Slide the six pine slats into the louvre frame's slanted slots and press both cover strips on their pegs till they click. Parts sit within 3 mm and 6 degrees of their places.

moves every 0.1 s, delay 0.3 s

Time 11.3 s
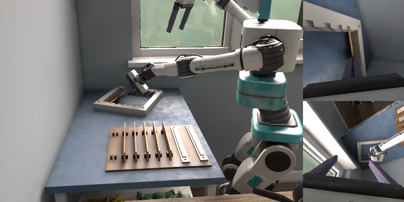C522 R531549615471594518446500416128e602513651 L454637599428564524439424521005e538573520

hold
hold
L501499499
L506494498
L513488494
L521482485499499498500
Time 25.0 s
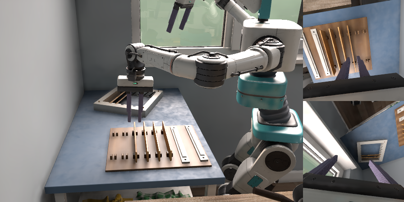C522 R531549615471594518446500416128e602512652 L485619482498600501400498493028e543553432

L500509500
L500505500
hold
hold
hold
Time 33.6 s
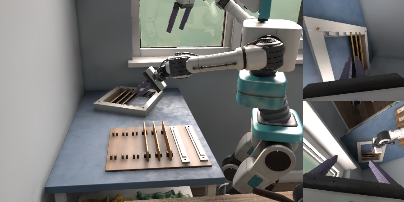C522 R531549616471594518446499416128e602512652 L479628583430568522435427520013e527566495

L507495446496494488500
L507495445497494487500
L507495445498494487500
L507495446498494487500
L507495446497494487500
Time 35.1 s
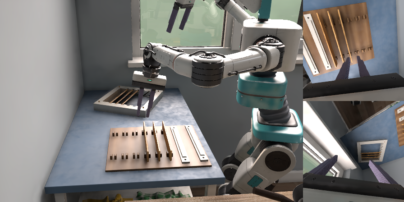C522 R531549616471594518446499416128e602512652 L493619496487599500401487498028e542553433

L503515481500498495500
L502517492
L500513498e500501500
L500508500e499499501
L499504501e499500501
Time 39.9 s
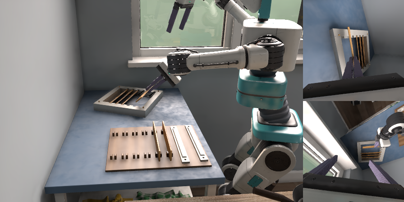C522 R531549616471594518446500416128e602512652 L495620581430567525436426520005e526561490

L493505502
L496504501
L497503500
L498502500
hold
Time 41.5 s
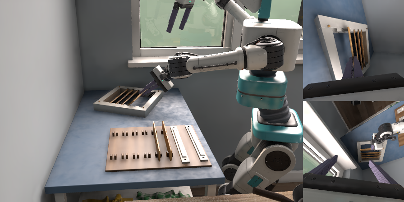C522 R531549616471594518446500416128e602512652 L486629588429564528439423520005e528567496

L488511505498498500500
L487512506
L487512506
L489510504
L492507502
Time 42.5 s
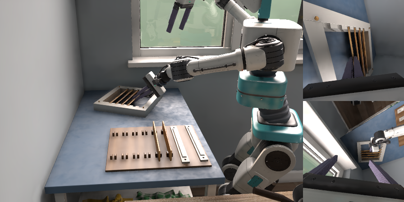C522 R531549616471594518446500416128e602512652 L477637591428564525439423521005e531571503

L500500500500500500508
hold
hold
L501499499
L506495498
L512489495
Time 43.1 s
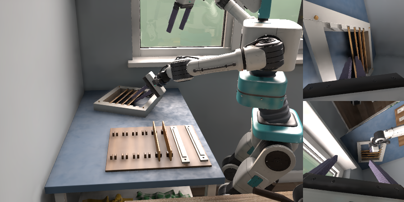C522 R531549616471594518446500416128e602512652 L477637591428564525439423521013e531571503

L520482487499499499500e494488489
L525478478499498497500e492484482
L521482465498497494500e491483471
L514489454497495490500
L510493449497494488500
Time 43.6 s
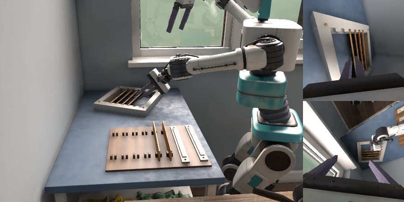C522 R531549616471594518446499416128e602512652 L485630586428566524437425520013e528567497

L509495447496494488515
L508496446496494488500
L508496446497494487500e503489458
L509495446497494487500e505486459
L509495447497494487500
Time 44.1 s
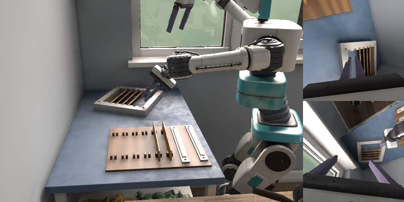C522 R531549616471594518446499416128e602512652 L491626559441580513422440517013e526561476

L509495447498494487500
L509494447498494487500
L509494447498494487500
L509495448499494488500
L510495449499494488500
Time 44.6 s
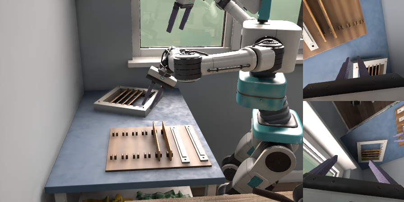C522 R531549616471594518446500416128e602513651 L496623533459591506410458511028e529556457

L510494448499494487500e522492466
L509493448499494487500
L509494449499494488500
L509496451500494488500
L508499455500495489500
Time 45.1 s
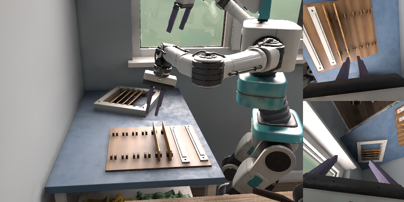C522 R531549616471594518446499416128e602512652 L501619501483599501401483500028e543552432

L506507469500496492500
L504515483499498495500
L501516493
L500513498
L500508500
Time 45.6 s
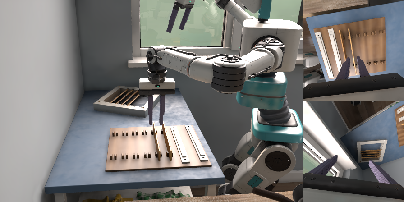C522 R531549615471594518446500416128e602512652 L505622482500600501400500492028e552553423

L500504500
L500502500
hold
hold
hold
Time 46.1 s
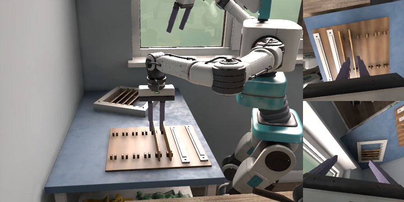C522 R531549616471594518446500416128e602512652 L505626481500600500400500492028e552554423

L500504500
L500508500
L500514500
L500518501
L500516501500499500500
L500510500
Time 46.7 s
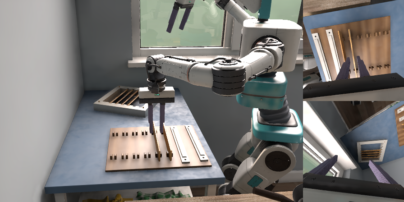C522 R531549616471594518446500416128e602512652 L505629481500600500400500492028e552555423

L500505500
hold
L500500500
L500500500501500500472
hold
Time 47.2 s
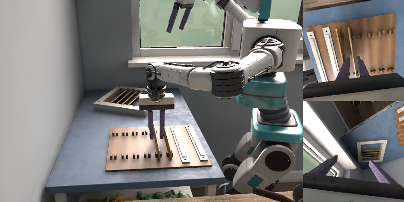C522 R531549616471594518446500416128e602512652 L505634481500600500400500491028e552557423

L500500500500500500500
hold
hold
hold
hold
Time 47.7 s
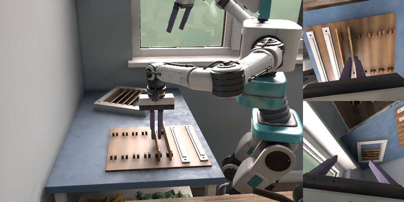C522 R531549616471594518446500416128e602512652 L505634481500600500400500491006e552557423

hold
L500491500
L500482501
L500470507500501502500e498490501
L500464515500502504500e495488504
L499473531499504508500e488492511
L498488545499506511500e480497519
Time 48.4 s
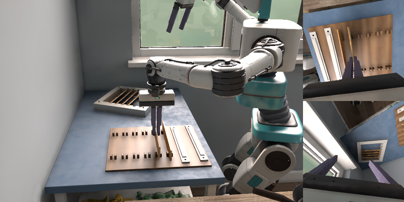C522 R531549615471594518446500416128e602512652 L505627482499600500400499492005e552554423

L498497552500507513500e477499523
L499500553501507513500
L499501554501507513500
L499502554502507513500
L498501554502507514500
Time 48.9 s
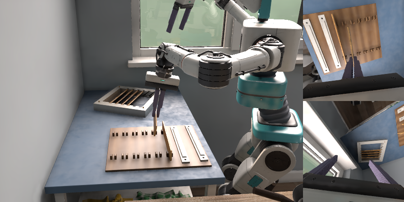C522 R531549616471594518446500416128e602512652 L505619503481598500402481501005e545552430

L499501554502506514500
L499501554503506513500e482504542
L499500555503507513500e485504543
L499500555503507513500e487505545
L500501554503507513500e491508546
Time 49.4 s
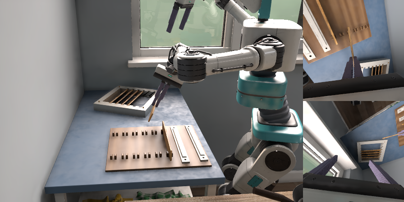C522 R531549616471594518446500416128e602512652 L504620535455589507412454513005e530555456

L499499554504507513500e495509545
L500498555505507513500e498507545
L500501553505507513500e500508541
L497502550504506512500
L493506537503505508500
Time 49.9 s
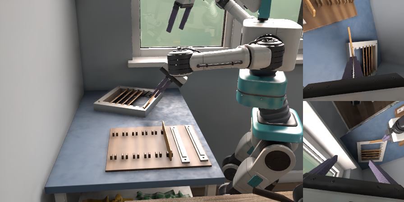C522 R531549615471594518446500416128e602512652 L504620563438576518426435519005e526558476

L489510524502503505500
L488510512
L490508505
L493506501
L496504501
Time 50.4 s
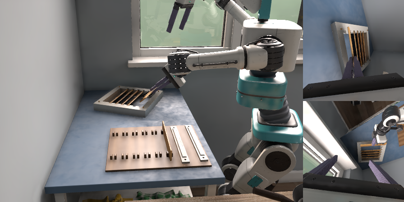C522 R531549615471594518446500416128e602512651 L500623584428564527439423521005e527564495

L498502500
L498501500
hold
hold
hold
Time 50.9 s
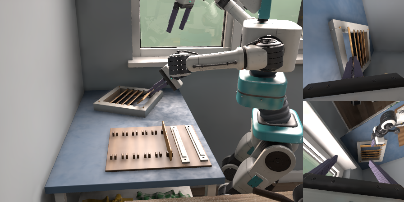C522 R531549616471594518446500416128e602512652 L498625584429564528439423521005e527564495

L496503501
L493506502
L493507503501501500500
L494506502
L495505499501500500500
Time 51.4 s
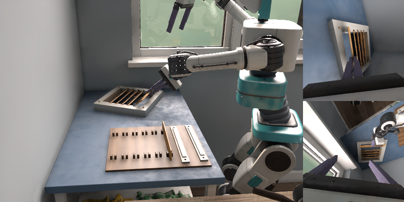C522 R531549616471594518446500416128e602513652 L496626585428564527439423521005e527565495

L495504498
L495504499499499500500
L494506502498499500500
L491509504498498501500
L488511505
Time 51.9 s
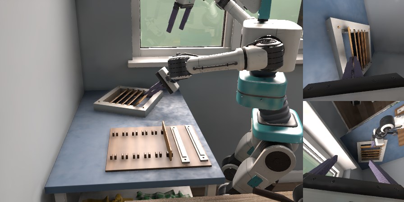C522 R531549616471594518446500416128e602513652 L493630585429564528439423520005e528567495

L487512506499499500500
L487512505
L489510504e502502506
L492507503
L496503502
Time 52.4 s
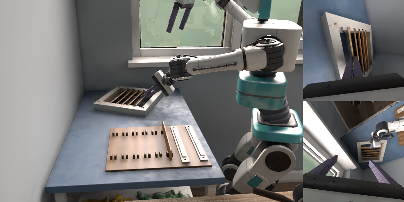C522 R531549616471594518446500416128e602512652 L487636588428565524439424521005e529570500

hold
hold
L500500500500500500510
L500500500500500500508
hold
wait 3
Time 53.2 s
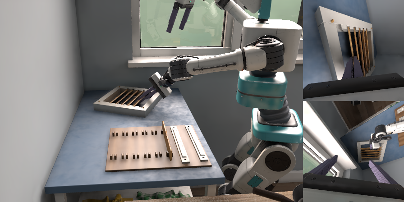C522 R531549616471594518446500416128e602512652 L484637589428564525439424521005e530570501

L501499499
L506495498
L512489495
L521481489500499499500
L526476481499498498500
L522477468498497494500
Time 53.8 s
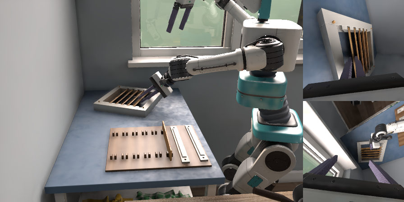C522 R531549616471594518446500416128e602512652 L486636588428564525439424521013e529570500

L515481456497496490500e493480467
L511485450496494489500
L510487449496494488515
L510490448496494487500
L509491447497494487500
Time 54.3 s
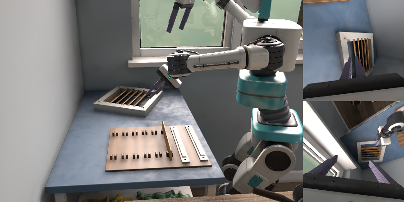C522 R531549615471594518446500416128e602512652 L497625571434572520431431519013e526562488

L510492447497494487500
L510492447497493487500e509488457
Re500501500 L511493447498493487500e513488457
L511494447498494487500
L511494447498494487500
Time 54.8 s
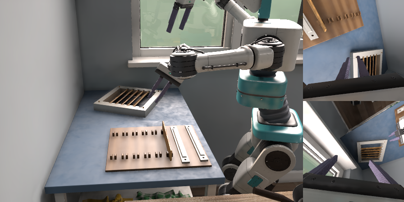C522 R531549616471594518446499416128e602512652 L503619540452588508413452513028e528555460

L511495447498494487500
L511496448499494486500
L511497448499493486500
L511498448499493487500
L512500449499494487500
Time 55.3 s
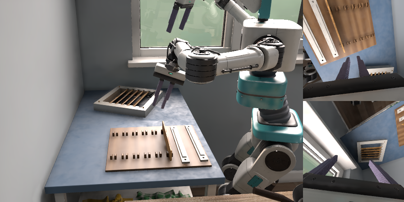C522 R531549616471594518446499416128e602512652 L509616512475597502403474504028e540552437

L511504452500495488500
L509508458500495490500
L506513473500496493500
L503516487
L500516496
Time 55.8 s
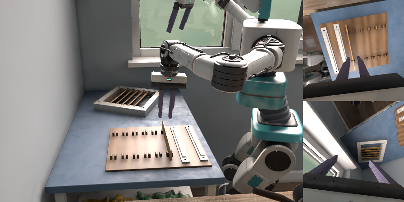C522 R531549616471594518446499416128e602512652 L514616487495600500400495494028e553552423

L500513499499500500500
L500508500
L499504501
hold
hold
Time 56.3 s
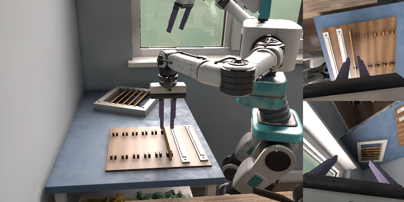C522 R531549616471594518446500416128e602512652 L516624482500600500400500492028e557554419

hold
L501504500
L501509500
L500514500
L500517500e498499501
L500515500e500500500
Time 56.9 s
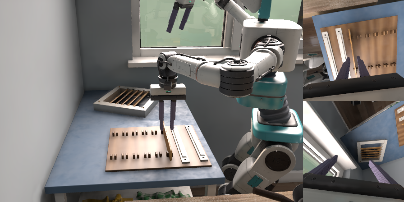C522 R531549616471594518446500416128e602512652 L516626482500600500400500492028e557555419

L499510500e500502500
L500506500
hold
hold
L500500500501500500472
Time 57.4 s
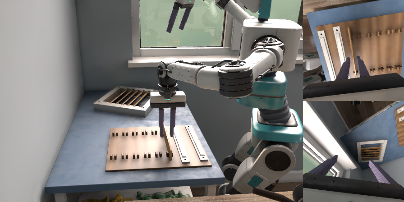C522 R531549615471594518446500416128e602512652 L516633482500600500400500492028e556555420

hold
hold
hold
hold
hold
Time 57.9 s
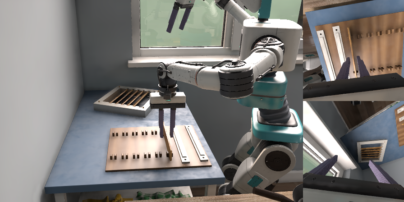C522 R531549616471594518446500416128e602512652 L516633482500600501400500492028e557555419

hold
hold
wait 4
L500492500
L500482501
L500471507499500501500
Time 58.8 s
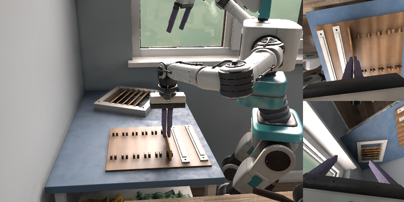C522 R531549616471594518446500416128e602512652 L516633482500600501400500492005e557555419

L500465515499502504500
L499473529500504508500
L498487543500506511500
L497496550500507513500e470498527
L497500553500507513500e469497531
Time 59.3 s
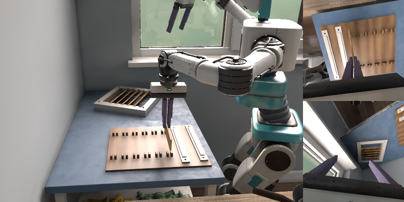C522 R531549615471594518446500416128e602512652 L516621485497600500400497493005e556553420

L498502553501507513500
L498502553502507514500
L498502552503507514500
L498501553503507514500
L499501553502507513500
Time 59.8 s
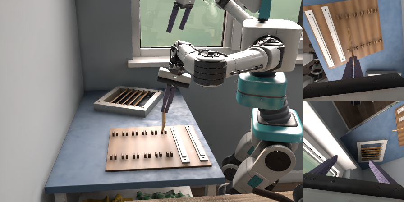C522 R531549616471594518446500416128e602512652 L514618511474597501404474505005e540552436

L498500553503507513500e483503548
Re501499500 L498500553504507514500
L499500553504507514500
L500500554504507513500
L499501553504507513500
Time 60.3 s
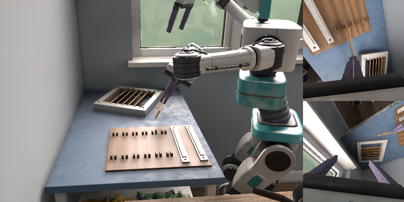C522 R531549616471594518446500416128e602513651 L513619543448585511417447516005e527555467

L497501551504506512500
L496502546504506511500
L492506534503504508500
L488510520502503504500
L488510510
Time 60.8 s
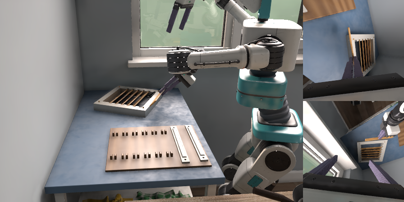C522 R531549616471594518446500416128e602512652 L512619570433571523432429520005e526559488

L491508504
L494505501
L496503500
L497502500
L498502500
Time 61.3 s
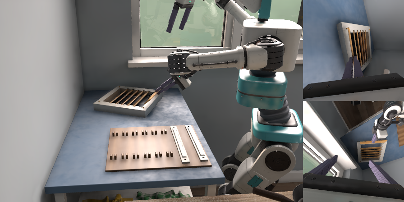C522 R531549615471594518446500416128e602512652 L507624581429565528439424521005e527563494

hold
hold
hold
L496503501500500501500
L492506503
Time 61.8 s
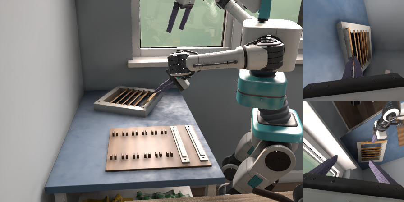C522 R531549616471594518446500416128e602512652 L506625581429565528439424521005e527564494

L492507503
L494506502501500500500
L496505500
L496504498
L495505499499499500500
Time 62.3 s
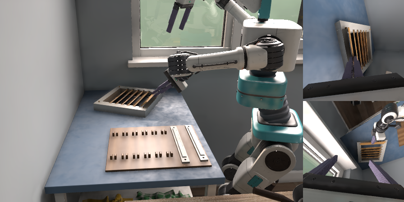C522 R531549616471594518446500416128e602512652 L503627582428564528439423521005e527565495

L494506501
L494506503498498500500
L495505504498498501500e502499511
L497503503
hold
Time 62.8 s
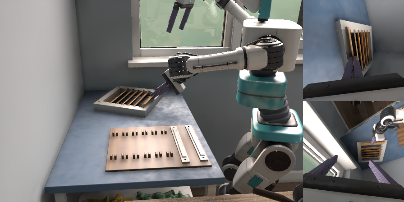C522 R531549616471594518446500416128e602512652 L500630583428564526439423520005e528567496

hold
L500500500500500500510
L500500500500500500508
hold
hold
hold
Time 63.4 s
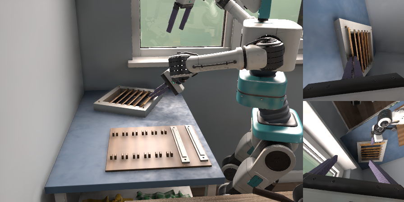C522 R531549616471594518446500416128e602512652 L499631583427564525440423521005e528566498

hold
hold
L497499501
L491497503
L486500504
L487506504500500499500
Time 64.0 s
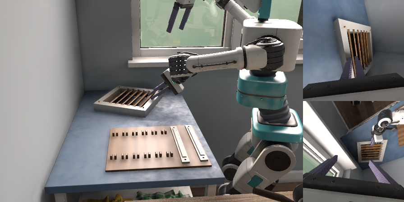C522 R531549616471594518446500416128e602512652 L499630583427563525440423520012e528566498

L490508504
L493506503
L497503501
hold
hold
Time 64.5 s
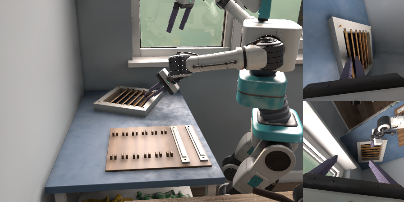C522 R531549616471594518446500416128e602512652 L493632585428564525439423521013e528566498

L501493499
L503483498
L507468496
R500501499 L512459491499500499500e495473492
R499506497500504500500 L514458481498500496500e494470482
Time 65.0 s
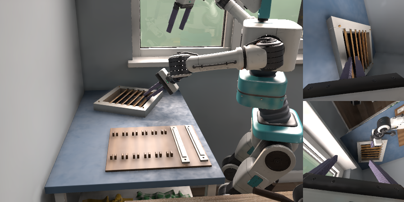C522 R531549616471594518446500416128e602512652 L493629585428564525439423521013e528565497

R497513494499509499500 L514462470498500493500
R495522490498515497500 L514472457497499490500
R493530486498520497460 L514482447495499488500
R493535483497523497460 L514488443495499486500
R493536482496523497460 L514489442495499486500
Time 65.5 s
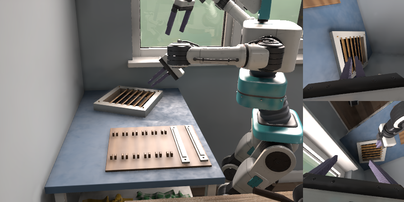C522 R530555613476595520435500424128e598513649 L501609572434571523432430523013e525552485

R493536483496523497500 L514490441495499486500e511488447
R492535483496523498460 L514491441494500485500e515489449
R492535482495523499460 L514490441494500485500e519492450
R492536482495524499460 L515490441495499485500e523495451
R492535482495524499474 L515489441495499485500
